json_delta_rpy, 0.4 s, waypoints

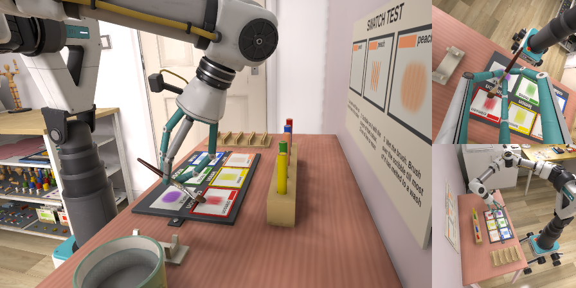R 486 -236 817, -50 -1 -87, -2 100 0, 18, tips 0 -8 199, 15 12 200, -15 11 200. Camera 732 -633 1024, -33 89 -31, 94 32 -7

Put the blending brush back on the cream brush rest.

{"arm": {"position": {"x": 30.8, "y": -107.0, "z": 18.2}, "rotation": {"roll": 1.0, "pitch": -25.3, "yaw": 0.6}, "grip": 0.02, "thumb": {"thumb_x": 0.0, "thumb_y": 6.0, "thumb_z": -2.0}, "index": {"index_x": -0.2, "index_y": -3.1, "index_z": -0.5}, "middle": {"middle_x": 0.5, "middle_y": -3.3, "middle_z": -0.4}}}
